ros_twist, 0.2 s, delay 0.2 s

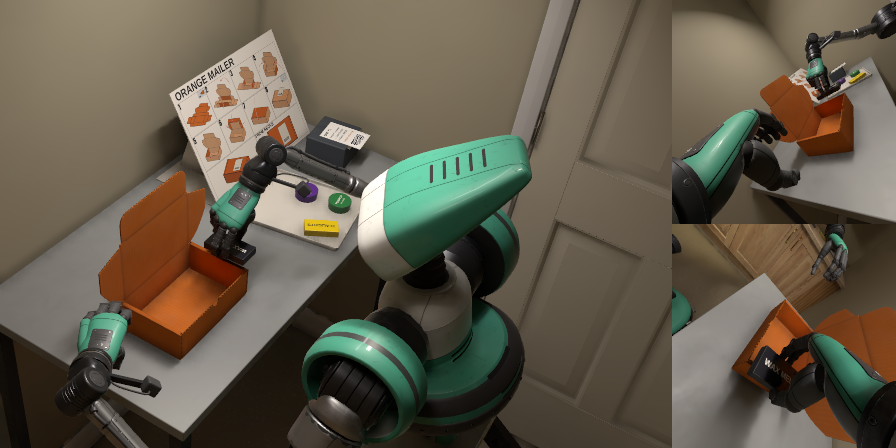R 531 -111 916, 17 1 -98, -2 100 0, 44, tips 15 17 124, 24 76 125, 7 76 125, -10 42 56, -22 42 51. L 504 261 965, 28 -51 -82, -40 71 -58, 57, tips 14 -11 124, 21 -83 125, 4 -83 125, -12 -84 121, -27 -86 109. Base. Camera -243 1056 2158, 32 -70 -64, -86 -50 12

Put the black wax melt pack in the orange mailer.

right_twist: {linear: {x: 0.037, y: 0.122, z: 0.001}, angular: {x: 0.02, y: -0.01, z: -0.04}}
right_gripper: {position: 0.030}
right_thumb: {thumb_x: 0.000, thumb_y: 0.000, thumb_z: 0.000}
right_index: {index_x: 0.000, index_y: 0.000, index_z: 0.000}
right_middle: {middle_x: 0.000, middle_y: 0.000, middle_z: 0.000}
right_ring: {ring_x: 0.000, ring_y: 0.000, ring_z: 0.000}
right_little: {little_x: 0.000, little_y: 0.000, little_z: 0.000}
left_twist: {linear: {x: 0.000, y: 0.000, z: 0.000}, angular: {x: 0.00, y: 0.00, z: 0.00}}
left_gripper: {position: 0.057}
left_thumb: {thumb_x: 0.000, thumb_y: 0.000, thumb_z: 0.000}
left_index: {index_x: 0.000, index_y: 0.000, index_z: 0.000}
left_middle: {middle_x: 0.000, middle_y: 0.000, middle_z: 0.000}
left_ring: {ring_x: 0.000, ring_y: 0.000, ring_z: 0.000}
left_little: {little_x: 0.000, little_y: 0.000, little_z: 0.000}
cmd_vel: {linear: {x: 0.000, y: 0.000}, angular: {z: 0.00}}
